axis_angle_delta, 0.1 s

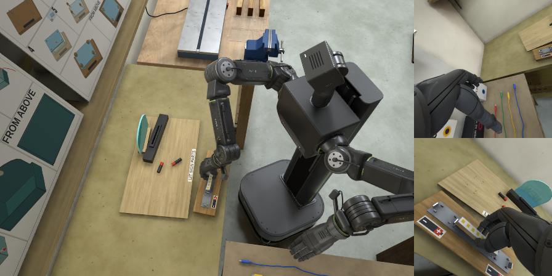R 488 6 60, -15 15 -98, 81 -55 -20, 11, tips 13 28 104, 20 52 105, 5 52 105, -9 35 47, -18 35 43. L 363 411 314, 0 0 -100, -100 0 0, 81, tips 13 10 103, 18 -89 104, 3 -90 105, -11 -90 102, -24 -88 86. Camera 714 518 1267, -20 -49 -85, -92 39 -1

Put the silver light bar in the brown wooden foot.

right position: -0.1 0.0 0.0; rotation: -0.40 -0.92 0.00 0.5; gripper: 0.0; thumb: 0.1 1.2 -0.4; index: -0.1 -0.7 -0.2; middle: 0.0 -0.6 -0.2; ring: 0.0 0.0 0.0; little: 0.0 0.0 0.0
left position: 0.0 0.0 0.0; rotation: 0.14 -0.14 0.98 0.1
